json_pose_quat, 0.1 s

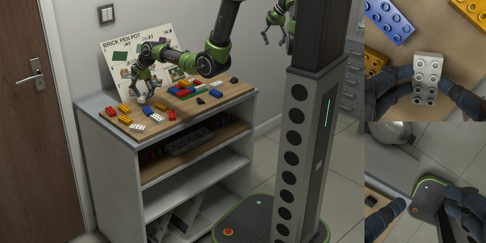R 286 -396 205, 0 0 -100, -87 -50 0, 46, tips 0 -32 145, 12 31 147, -12 31 147. L 586 206 64, -3 -1 -100, 95 31 -3, 25, tips 0 22 144, 12 -20 146, -12 -20 146. Base. Camera -683 1331 930, 58 -63 -51, -75 -66 -3
{"right": {"position": [0.286, -0.396, 0.205], "rotation": [0.000, 0.866, -0.500, -0.002], "gripper": 0.046, "thumb": [0.000, -0.032, 0.145], "index": [0.012, 0.031, 0.147], "middle": [-0.012, 0.031, 0.147]}, "left": {"position": [0.586, 0.206, 0.064], "rotation": [0.010, -0.586, -0.810, 0.014], "gripper": 0.025, "thumb": [0.000, 0.022, 0.144], "index": [0.012, -0.020, 0.146], "middle": [-0.012, -0.020, 0.146]}, "base": [0.000, 0.000, 0.000]}

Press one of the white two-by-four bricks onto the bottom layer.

{"right": {"index": [0.012, 0.032, 0.146], "middle": [-0.012, 0.032, 0.146]}, "left": {"position": [0.586, 0.206, 0.065], "gripper": 0.010, "thumb": [0.000, -0.008, 0.129], "index": [0.012, 0.006, 0.135], "middle": [-0.012, 0.004, 0.136]}}
